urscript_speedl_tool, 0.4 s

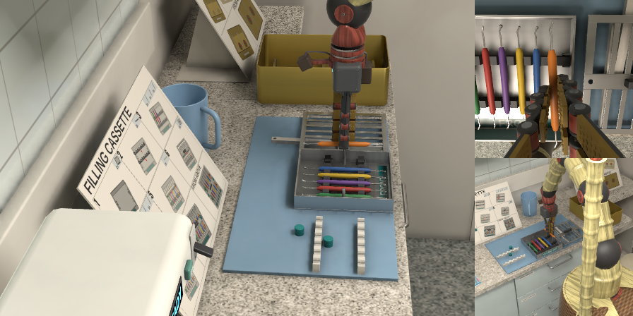R 182 801 1378, 0 100 0, 7 0 100, 9. Camera 884, -2 52 85, 100 4 0

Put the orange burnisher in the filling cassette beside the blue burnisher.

speedl(in_tool([-0.007, -0.004, 0.011, -0.01, -0.02, 0.10]), a=5)
rq_move(255)
